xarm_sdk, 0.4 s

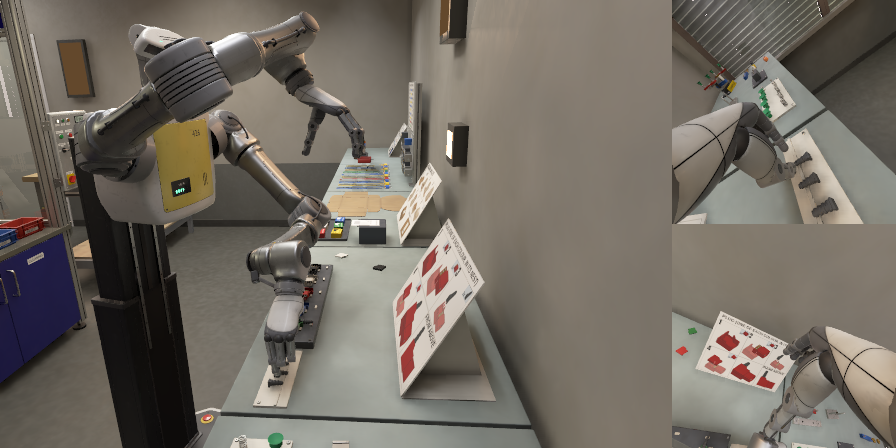R 541 -25 1334, 0 0 -100, 100 0 0, 104, tips 9 -10 133, 25 112 135, 7 113 135, -11 113 131. L 486 -248 907, 1 -4 -100, -24 97 -4, 9, tips 16 -33 134, 16 -69 135, 7 -47 80, -11 -43 71. Base. Camera 878 -979 1475, -31 90 -30, 95 32 -3
right.set_servo_cartesian([541.2, -25.5, 1334.1, -179.8, 0.0, 90.0])
right.set_gripper_position(850)
right.move_thumb(8.8, -10.0, 133.1)
right.move_index(24.9, 112.2, 134.9)
right.move_middle(6.5, 112.7, 135.3)
right.move_ring(-11.4, 113.1, 131.4)
left.set_servo_cartesian([485.8, -247.5, 906.7, -177.5, -0.1, -166.0])
left.set_gripper_position(76)
left.move_thumb(15.6, -32.6, 134.0)
left.move_index(16.4, -69.4, 135.4)
left.move_middle(6.6, -46.9, 80.1)
left.move_ring(-10.5, -43.2, 71.4)
base.move(0.0, 0.0, 0.0)

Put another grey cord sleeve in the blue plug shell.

right.set_servo_cartesian([541.0, -25.7, 1334.2, -179.9, 0.1, 90.0])
left.set_servo_cartesian([476.7, -252.4, 874.4, -177.4, 0.0, -166.0])
left.set_gripper_position(74)
left.move_thumb(14.9, -32.6, 133.9)
left.move_index(16.2, -69.1, 135.4)
left.move_middle(6.2, -47.3, 79.8)
left.move_ring(-10.5, -43.2, 71.2)
base.move(0.0, 0.1, 0.0)
